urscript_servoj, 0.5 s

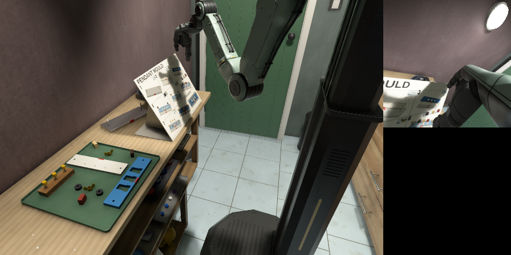R joints 38 12 125 1 -86 -1, 530 -326 296, 19 -15 -97, 78 -58 24, 59, tips 20 1 149, 20 104 150, 8 53 90, -13 48 80. Torso joints 765. Base. Camera 65 713 585, 32 -78 -54, -93 -37 -2
servoj([0.6671, 0.2025, 2.1790, 0.0140, -1.4951, -0.0255])
rq_move(125)
set_thumb([0.020, 0.001, 0.149])
set_index([0.020, 0.104, 0.150])
set_middle([0.008, 0.053, 0.090])
set_ring([-0.013, 0.048, 0.080])
set_torso([0.765])
set_base([0.000, 0.000, 0.0000])

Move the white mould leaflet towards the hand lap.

servoj([0.4231, 0.3570, 2.0521, 0.0052, -1.6727, -0.3303])
rq_move(190)
set_thumb([0.021, 0.022, 0.130])
set_index([0.022, 0.084, 0.131])
set_middle([0.008, 0.053, 0.089])
set_ring([-0.013, 0.048, 0.079])
set_base([0.000, 0.000, 0.0005])
